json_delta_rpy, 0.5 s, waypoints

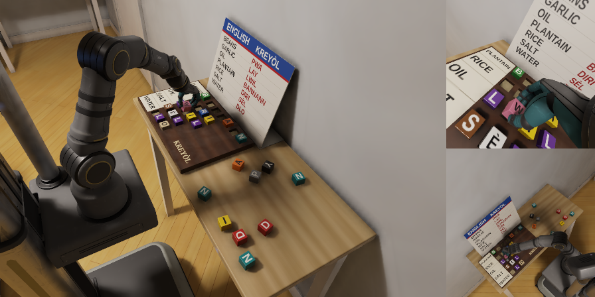R 432 282 58, -20 21 -96, 98 4 -20, 26, tips 12 20 104, 18 59 105, 4 59 105. Base. Camera 102 -632 755, 34 64 -69, 88 -47 0

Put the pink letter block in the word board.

{"arm": {"position": {"x": 0.8, "y": -2.7, "z": -10.0}, "rotation": {"roll": -0.3, "pitch": 0.7, "yaw": -1.0}, "grip": 0.14, "thumb": {"thumb_x": 1.2, "thumb_y": 10.8, "thumb_z": -2.6}, "index": {"index_x": -0.2, "index_y": -6.4, "index_z": -1.1}, "middle": {"middle_x": 0.2, "middle_y": -4.6, "middle_z": -1.2}}, "base": {"forward": 0.0, "left": -0.3, "turn_left": -0.1}}
